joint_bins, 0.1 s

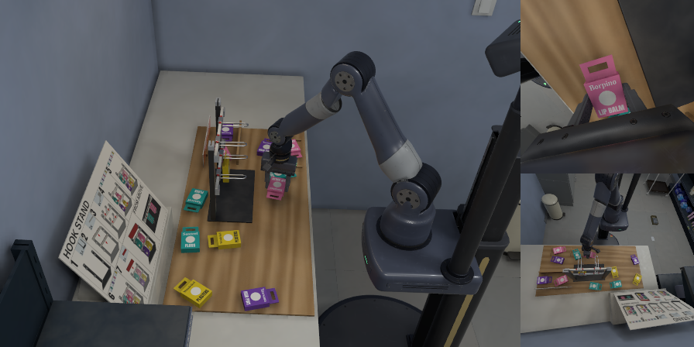R joints 32 45 93 1 41 68, 437 -226 53, 1 1 -100, 98 -19 1, 55. Torso joints 554. Base. Camera 498 1147 1277, 0 -76 -65, -100 -2 3

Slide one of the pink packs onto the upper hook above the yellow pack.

140 122 131 165 129 104 123 128 128 128 128
